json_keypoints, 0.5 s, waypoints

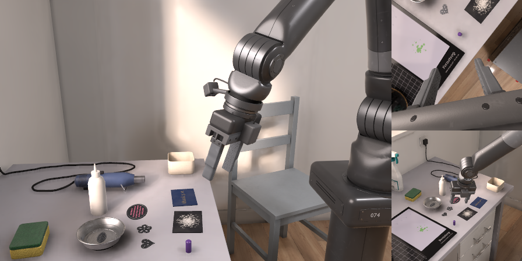R 241 -461 958, -10 -28 -96, -75 65 -11, 61. Camera 850 -554 1228, -95 7 -30, 8 100 0
{"arm": {"points": [252.8, -428.1, 1072.8, 271.6, -487.4, 962.6, 211.0, -435.0, 953.5]}}

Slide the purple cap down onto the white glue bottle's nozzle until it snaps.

{"arm": {"points": [227.0, -435.5, 1010.3, 249.2, -494.1, 903.2, 190.1, -472.4, 897.7]}}
